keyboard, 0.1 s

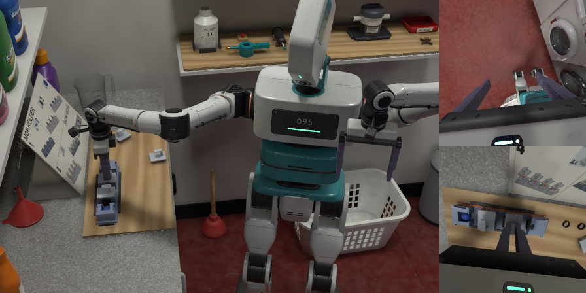R -396 1243 1473, 0 100 0, -13 0 99, 13. L 396 1031 1220, 0 100 0, -98 0 19, 128. Base. Camera 1312, -1 61 79, 100 1 0

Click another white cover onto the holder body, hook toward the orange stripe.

R> r4 x13
